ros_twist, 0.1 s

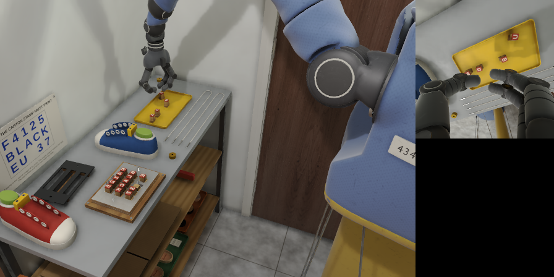R -57 -964 935, 1 0 -100, -98 19 -1, 15, tips 0 -19 159, 15 18 160, -15 18 160. Base. Camera 856 -39 1670, -64 -47 -60, -61 80 2

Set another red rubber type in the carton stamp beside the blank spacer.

twist: {linear: {x: -0.179, y: -0.141, z: -0.012}, angular: {x: 0.02, y: 0.01, z: -0.14}}
gripper: {position: 0.015}
thumb: {thumb_x: 0.000, thumb_y: 0.000, thumb_z: 0.000}
index: {index_x: 0.000, index_y: 0.000, index_z: 0.000}
middle: {middle_x: 0.000, middle_y: 0.000, middle_z: 0.000}
cmd_vel: {linear: {x: 0.000, y: 0.000}, angular: {z: 0.00}}
